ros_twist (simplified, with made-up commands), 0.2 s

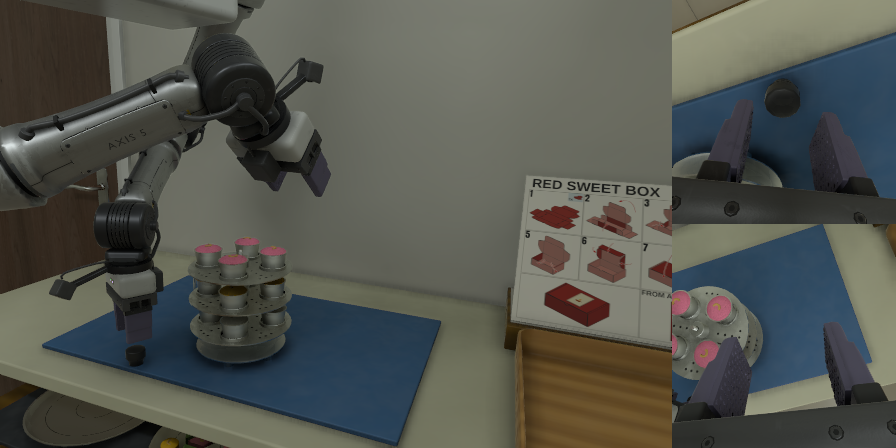R 278 73 344, -10 74 -66, 99 14 0, 58. L 3 -15 75, 0 0 -100, -97 26 0, 46. Base. Camera 676 -398 426, -56 80 -23, 81 58 4

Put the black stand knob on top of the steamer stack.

right_twist: {linear: {x: 0.000, y: 0.000, z: 0.000}, angular: {x: 0.00, y: 0.00, z: 0.00}}
right_gripper: {position: 0.058}
left_twist: {linear: {x: 0.000, y: 0.002, z: -0.005}, angular: {x: 0.00, y: 0.00, z: 0.00}}
left_gripper: {position: 0.046}
cmd_vel: {linear: {x: 0.000, y: 0.000}, angular: {z: 0.00}}
